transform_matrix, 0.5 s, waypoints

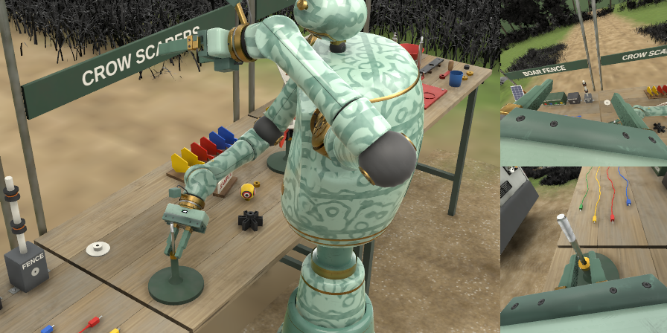R 428 76 118, 29 76 -58, 93 -36 0, 20. L 348 257 736, 84 -45 -32, -55 -73 -42, 110. Base. Camera 197 1505 1221, 2 -86 -51, -100 -2 0
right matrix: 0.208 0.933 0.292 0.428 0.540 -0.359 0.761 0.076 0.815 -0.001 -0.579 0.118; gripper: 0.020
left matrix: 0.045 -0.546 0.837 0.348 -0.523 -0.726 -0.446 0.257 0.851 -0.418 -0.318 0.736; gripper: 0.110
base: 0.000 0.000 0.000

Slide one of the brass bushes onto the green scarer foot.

right matrix: 0.207 0.934 0.292 0.428 0.546 -0.358 0.757 0.075 0.812 0.003 -0.584 0.116; gripper: 0.044
base: 0.000 0.000 0.001
